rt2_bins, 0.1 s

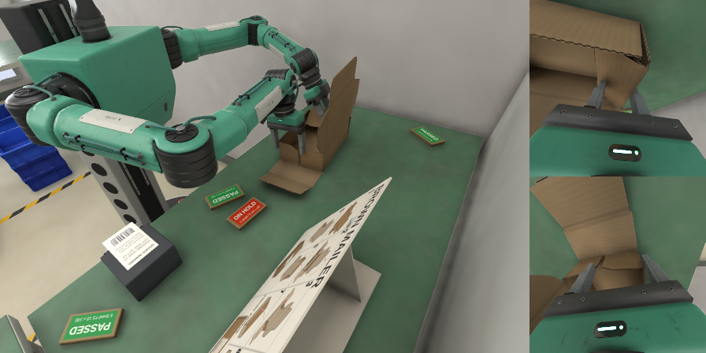R 580 57 846, 13 -4 -99, -94 33 -14, 87. L 677 268 853, 49 -14 -86, 25 97 -2, 44. Base. Camera 741 -626 1339, -26 71 -66, 95 29 -7

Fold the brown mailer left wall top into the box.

0 128 128 128 128 128 128 56 129 128 127 129 128 130 175 128 128 128
